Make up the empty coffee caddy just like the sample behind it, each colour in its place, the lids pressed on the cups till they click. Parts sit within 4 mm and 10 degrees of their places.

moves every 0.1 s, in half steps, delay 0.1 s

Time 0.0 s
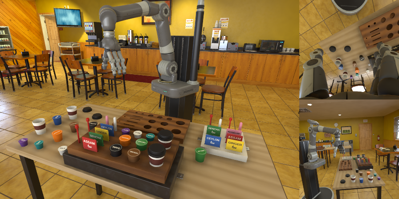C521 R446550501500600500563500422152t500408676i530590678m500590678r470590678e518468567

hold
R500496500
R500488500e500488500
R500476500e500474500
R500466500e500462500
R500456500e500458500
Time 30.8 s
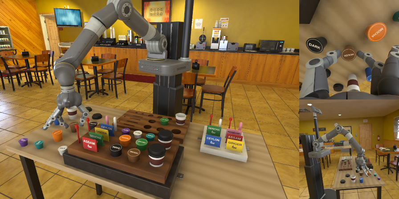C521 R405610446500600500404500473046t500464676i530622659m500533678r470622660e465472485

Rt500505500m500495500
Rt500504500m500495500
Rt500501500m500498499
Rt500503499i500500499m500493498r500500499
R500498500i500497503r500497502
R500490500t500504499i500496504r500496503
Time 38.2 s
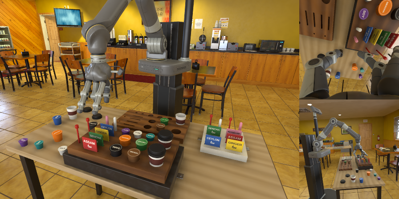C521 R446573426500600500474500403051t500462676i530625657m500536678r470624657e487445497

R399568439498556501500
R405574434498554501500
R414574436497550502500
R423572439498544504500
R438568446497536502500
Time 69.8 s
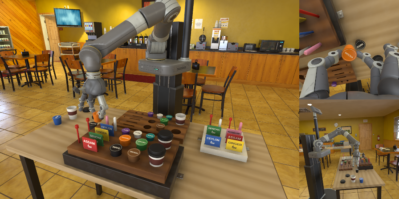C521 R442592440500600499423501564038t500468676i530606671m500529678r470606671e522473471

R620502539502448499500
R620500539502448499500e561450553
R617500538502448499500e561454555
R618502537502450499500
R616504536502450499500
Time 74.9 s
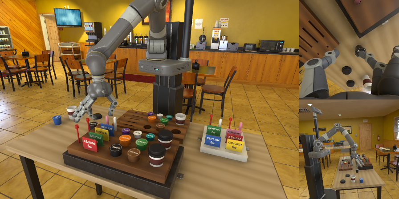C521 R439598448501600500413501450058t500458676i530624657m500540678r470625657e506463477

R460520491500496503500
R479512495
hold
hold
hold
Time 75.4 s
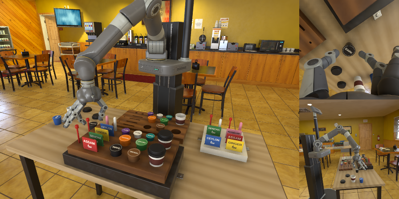C521 R429603446500600500415500447058t500458676i530625657m500540678r470625657e498469474

R498500501
R498508501t500505500m500495500
R500524503499500498500
R500534503t500505500m500495500
R498532501t500505500m500495500
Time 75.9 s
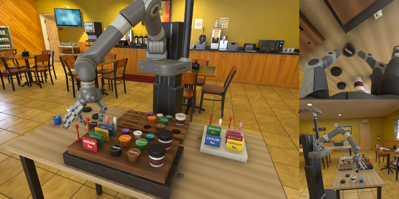C521 R429605446500600500415500447053t500461676i530625657m500537678r470625657e497470473

R500522500t500505500m500495500
Rt500505500m500495500
Rt500505500m500495500
R501500502t500505500m500495500
Rt500501499m500497499
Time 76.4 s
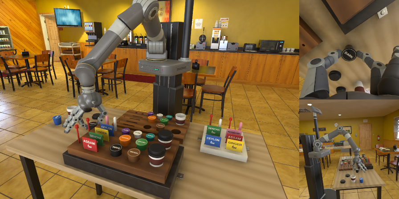C521 R429610446500600500415500447040t500467676i530625657m500530678r470625657e496473472

Rt500503499i500495504m500494498r500495504
Ri500493506r500493506
R498494501t500505499i500493506m500494498r500493506
R498484501i500492506m500494499r500492506
R503468500i500492506r500492506
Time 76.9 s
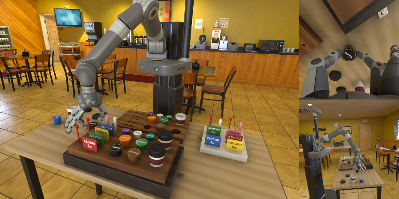C521 R429610447500600500415500447038t500467676i530619662m500529678r470619662e496473472

R509448499i500492506r500493505
R523436498500502500500i500493505r500494504e536460516
R543436499502506499500e553458519
R568448499502508499500e564458521
R594470498500510500500r500497502
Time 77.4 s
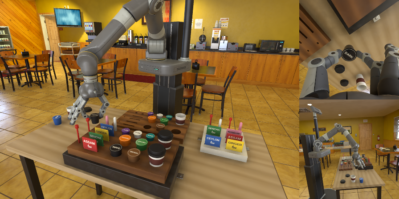C521 R434596446500600499414500449038t500468676i530608670m500529678r470609669e503463477

R610486497500512500500
R617496496502514499500
R618500498502514499500
R618500498502514499500e586488525
R618502498502514499500e586494525
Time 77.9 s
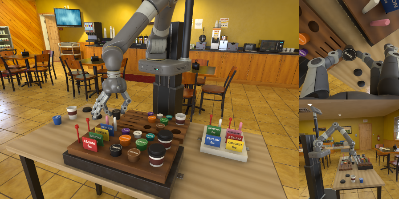C521 R463592446500600499408500460038t500468676i530607670m500529678r470606671e525455484

R615506498500512500500e578496528
R601512498500510500500e566500525
R585520499502510499500e554510514
R565528499500508497500e538516503
R543532499e522516497
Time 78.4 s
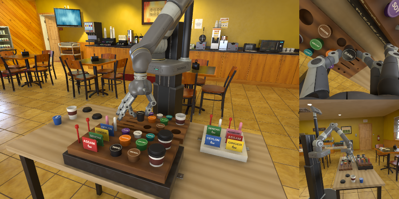C521 R492594445500600500404500471038t500468676i530607670m500529678r470606671e545455490

R524528500500502500500e510514493
R510520500500502500500e501512492
R502516499e499508491
R497510500e497506492
R498504501
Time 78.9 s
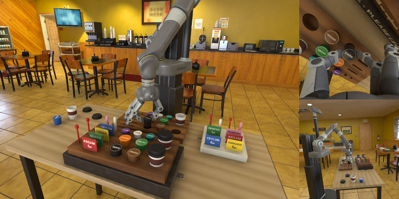C521 R499601445500600500404500473038t500468676i530607670m500529678r470606671e549459488

hold
R500500500
hold
hold
R500512500t500505499m500492498
R500524500t500508498i500497501m500488496r500498501
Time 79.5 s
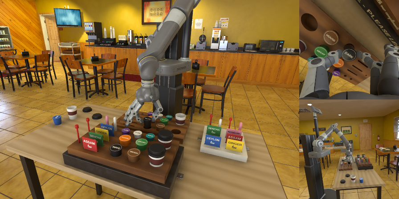C521 R499602445500600500404500473038t500468676i530607670m500529678r470606671e549459488

R498524501i500496502m500487496r500496502
R498516501i500494503r500495503
R500508500t500508498i500493504m500488497r500494503
hold
Ri500495503r500496502
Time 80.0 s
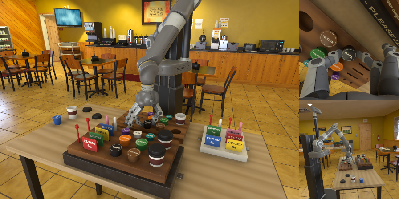C521 R498607445500600500404500473037t500468676i530601673m500529678r470601674e548462485

Ri500497501r500496502
Rt500506499m500491498r500497501
R500502500t500502499i500501499m500497499r500501500
R500506500t500499500m500501500r500503499
Rt500498500i500502499m500502500
Rt500497500m500503500
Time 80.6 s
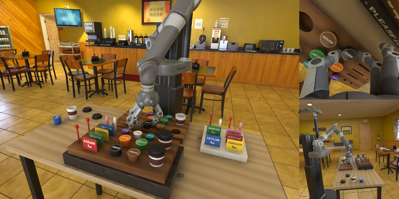C521 R499607445500600500404500473039t500467676i530597675m500530678r470598675e548462485

R498500501t500495500i500501500m500504500
Rt500495500i500512493m500505500r500512492
Ri500517490r500519488
Ri500516490r500520487
R500494500t500493500i500514490m500507500r500514490
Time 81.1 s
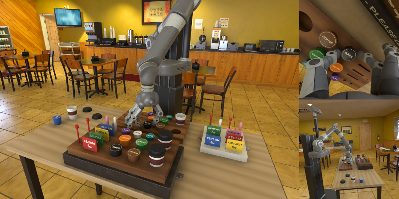C521 R498608445500600500404500473050t500462676i530610668m500536678r470613666e547462485

R500484500t500491500i500511492m500509500r500507494
R500466500i500508493r500504496
R500448500r500503497
R492444503i500502498
R480454509
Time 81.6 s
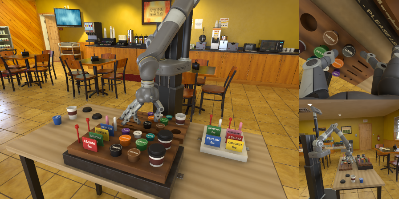C521 R498599445500600499404500473067t500454676i530623658m500544678r470624658e548456490

R457472515500498500500e480484507
R432488521
R412498527502498499500
R395500534502496499500
R385500539500496500500
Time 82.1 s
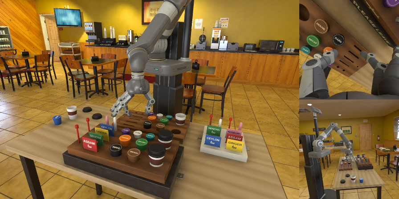C521 R484594449500600500404500472068t500453676i530624657m500545678r470624657e539453489

R384500540500496500500e422502479
R384500540e425508479
R384500540501496502500e420510483
R384498540e418510487
R384498540498496501500e417514490
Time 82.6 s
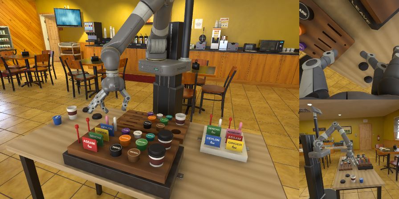C521 R453594460501600500405501468068t500453676i530624657m500545678r470624657e517454484

R385500538498496501500e417518492
R385500538501496502500
R385500538
R384500540498498501500
R385500538498496501500
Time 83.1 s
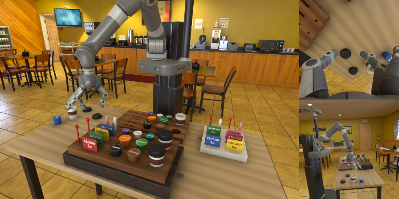C521 R421594471501600500406501465068t500453676i530624657m500545678r470624657e493459482

R390498538e422532508
R402502531501498502500
R421510526501496502500
R442512518
R463510514
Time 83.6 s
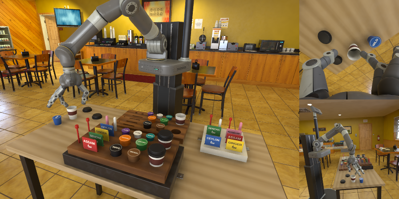C521 R393595480501600501408501461068t500453676i530624657m500545678r470624657e472467484

R482506505
R494502502
R498500501498500501500
hold
hold
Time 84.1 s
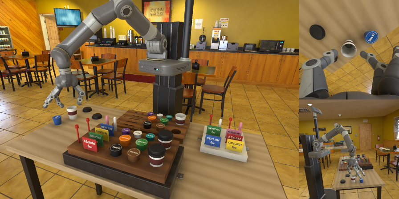C521 R387596482501600500408501461068t500453676i530624657m500545678r470624657e467470486

R502520499t500505500m500495500
R504538499501500502500
R503540500t500505500m500495500
R500530500t500505500m500495500
R501516502t500505500m500495500
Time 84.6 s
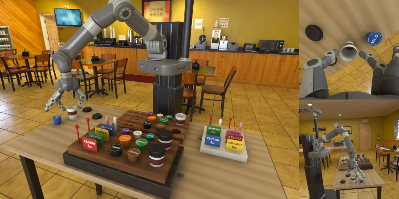C521 R388603482500600500408500461060t500457676i530624657m500540678r470624657e466473484

Rt500505500m500495500
R500500500t500505500m500495500
Rt500505500m500495500
Rt500505500m500495500
Rt500502499m500497499
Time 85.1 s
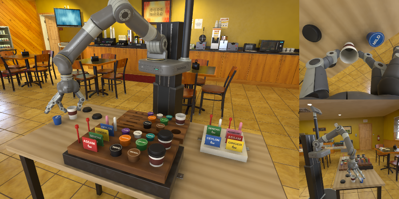C521 R388605482500600500408500461047t500464676i530624657m500534678r470624657e465474484

R500498500t500504499i500495504m500493498r500495504
R500488500i500493506m500492498r500493506
R502476499t500505499i500492506m500492498r500492506e512488499
R506454498i500492506r500492506e521476502
R515436494i500492506r500492506e532460507
R536432489i500492505r500492505e546450507
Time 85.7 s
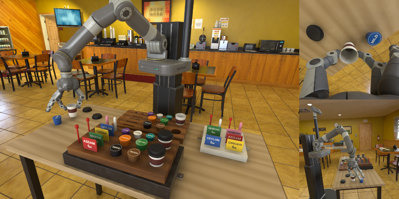C521 R388599482500600500408500461045t500464676i530616664m500533678r470616664e468471484

R558442482500498500500i500492505r500492505e561450504
R584464473i500492505r500492505e570454500
R602482465502496499500i500494504r500493504e579460498
R613494463i500494504r500494504e584466498
R615498462502496499500e582472499
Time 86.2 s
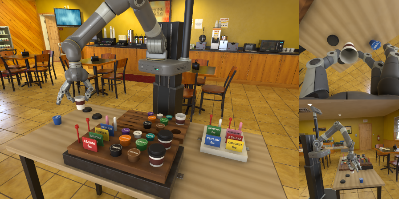C521 R407586476499600500409499460045t500464676i530604671m500533678r470604671e485457486

R615500462e582474502
R615502462499498498500e581478504
R615500462499496498500
R617500462
R617500462502498499500
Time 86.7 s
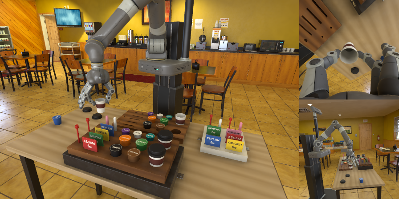C521 R438586465499600499410499457045t500464676i530600674m500533678r470601674e508450487

R615500461502496499500
R615500461e576494518
R615500461499496498500e576498518
R616500463
R616500463
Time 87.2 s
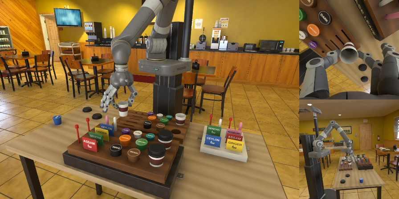C521 R470586455499600500411499454045t500464676i530600674m500533678r470600674e530447492

R615500462502496499500
R616500460
R617500462499496498500e565512523
R616500463
R611502464500498500500
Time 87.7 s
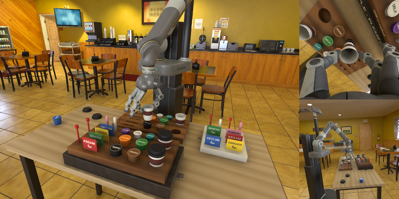C521 R503586444499600500412500452045t500464676i530600674m500533678r470600674e549449499

R607504464500496500500
R593514469
R575522475499498498500
R552530483
R534532489e519526489
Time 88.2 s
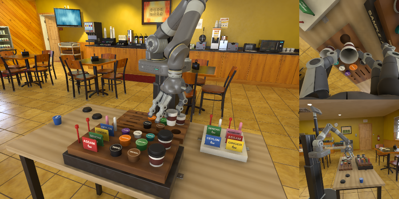C521 R529589435499600500413499450045t500464676i530600674m500533678r470600674e563455502

R514528495e511520488
R503520498e503512491
R498512501e500508493
R498508501
hold
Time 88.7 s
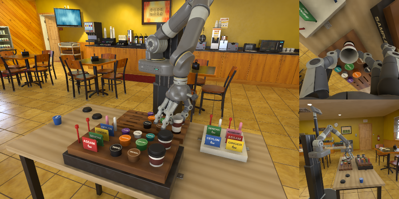C521 R534596434500600500414500450045t500464676i530600674m500533678r470600674e566460499

hold
hold
hold
R498516501t500507498i500499500m500491498
R497530502t500508498i500498501m500489497r500498500
R498530501t500508498i500496501m500488497r500498501
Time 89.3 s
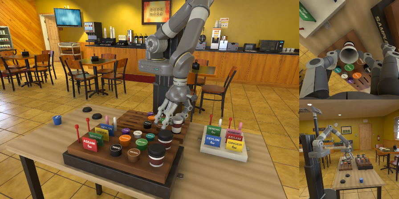C521 R534598434500600500414499450045t500464676i530600674m500533678r470600674e566460498

R500520500i500496502r500496501
R498510501r500496502
hold
R501500502
hold
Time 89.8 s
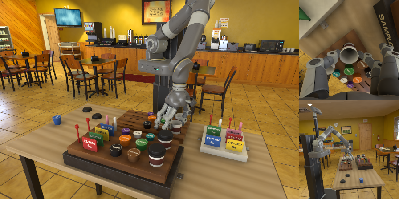C521 R533603434500600500413500450044t500465675i530596676m500533678r470595676e566463496

hold
hold
R499504498t500504499m500494499
R499506498t500499500m500499500
Rt500498500m500501500
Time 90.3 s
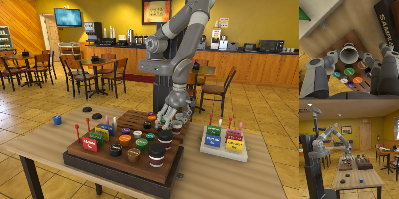C521 R534603434500600500413500450046t500464676i530595676m500533678r470595676e566464496

Rt500497500m500503500
R500500500t500497500m500504500
Rt500493500i500508496m500507500r500509496
Rt500495500i500517491r500517491
R498496501t500494500i500520488m500506500r500520488
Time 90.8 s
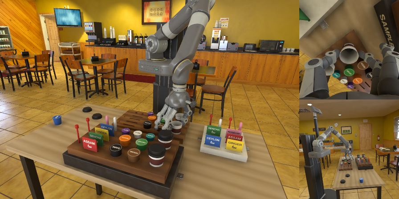C521 R534604434500600500414500450056t500459676i530600674m500539678r470600674e566464495

R498486501i500516489r500519487
R500470500i500511491m500502500
R501452502i500509493r500508493
R495444503i500506495r500504496
R481452508i500504497r500503497
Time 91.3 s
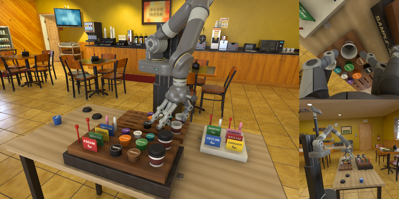C521 R534596434500600499413499450064t500455676i530622659m500543678r470622660e565460499

R464468515e484476511
R441486527e473480499
R418496536e462480490
R402500544502500499500e448478485
R391500549e440478484
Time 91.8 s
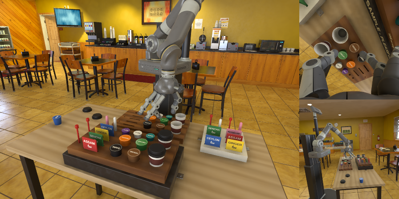C521 R518590441500600500414500450065t500455675i530625657m500543678r470624657e558452501

R389500551e437478483
R389500551e436482481
R389500551e434486483
R387500552e431490482
R388498549e430492483
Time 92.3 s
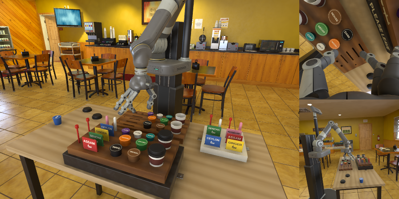C521 R488590455501600500414500450065t500455675i530625657m500543678r470624657e540447496

R388500549e427496483
R389500551e426500485
R389502551e424502485
R389506551e423508483
R389516551e417518480
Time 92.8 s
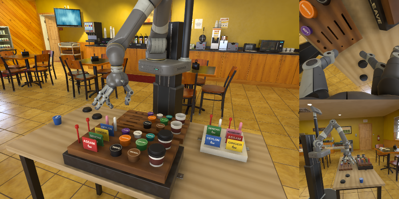C521 R457590469501600500414500449065t500455675i530625657m500543678r470624657e519446492

R391538549e406532473
R394552547e400544472
R408558542
R426554534
R445544526
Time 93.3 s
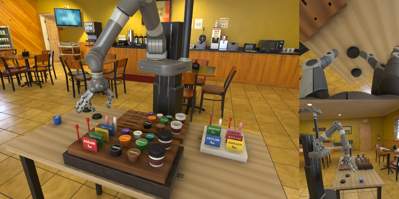C521 R429602481501600500414501450065t500455675i530625657m500543678r470624657e493455485

R464534515
R483522507
R494510502
R500504500
R500500500500498500500
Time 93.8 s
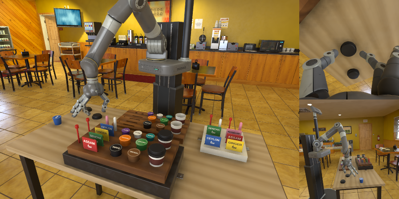C521 R422609484500600500414500450065t500455675i530625657m500543678r470624657e482462484

hold
hold
R502512503t500505500m500495500
R503522508
R502522506m500495500
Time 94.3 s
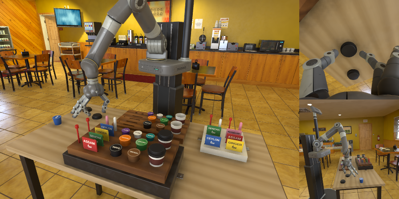C521 R423611485500600500414501449061t500456676i530625657m500541678r470624657e482462483

R500516500498500501500t500505500m500495500
R500510500t500505500m500495500
Rm500495500
Rt500505500m500495500
Rt500501500m500499500
Rt500503500i500499501m500495499r500499501
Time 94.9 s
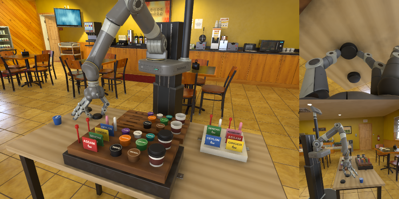C521 R423614485500600500414500449047t500463676i530625657m500534678r470624657e479464483

Rt500504499i500496503m500493498r500494505
R502498499i500494505r500493506
R502490499t500506499i500493506m500492498r500492506
R500476500t500507499i500492506m500491498r500492506
R506454498i500492506m500490498r500492506e535474505
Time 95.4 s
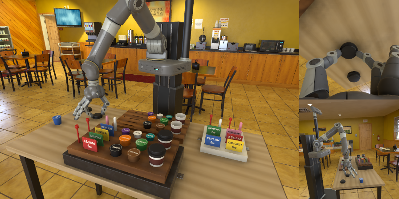C521 R423612485500600500414500449043t500464676i530618663m500531677r470616664e480463484

R514434492t500508499i500492506m500489498r500492505e551462511
R535422483i500492505m500488497r500492505e566450517
R556418475t500508498i500493505r500492505e580444524
R581430463r500492505
R600450455i500496502r500492504
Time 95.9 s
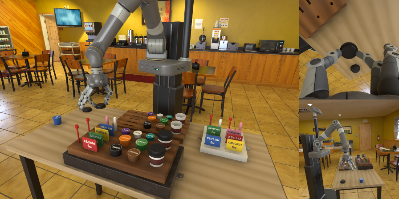C521 R432593481500600499414499449042t500465676i530607671m500531678r470604672e495451488

R608472449i500501499r500494503
R611488449
R613498448502500499500i500498501r500496502e586496508
R613500448
R613500448
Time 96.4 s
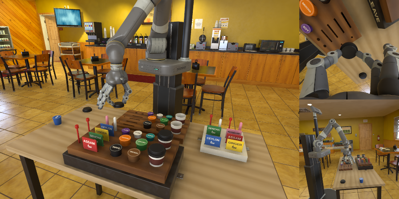C521 R462588467499600500414499449042t500465676i530605672m500531678r470596676e520444494

R611500449i500497501
R609500451e575508513
R611500449i500497501
R613500448i500496502
R611500449i500495502
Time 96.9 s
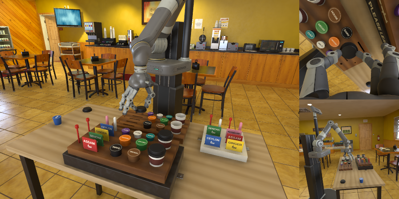C521 R493588453499600500414500449042t500465676i530600674m500531678r470595676e541445498

R609500451499502498500
R609500451e564524514
R603500452
R594502456
R576506466
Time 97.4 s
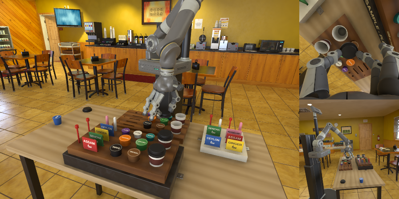C521 R522588439500600500413500450042t500465676i530595676m500531678r470595676e558451502

R556510476
R536520485
R519528492
R505524497
R500514500
